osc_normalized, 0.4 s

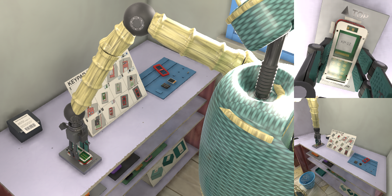R 734 140 51, 1 3 -100, -7 -100 -3, 46. Camera -106 826 1264, 43 -62 -65, -82 -58 1

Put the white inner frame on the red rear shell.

[-0.005, -0.011, 0.003, 0.000, 0.000, 0.000, 0.35]
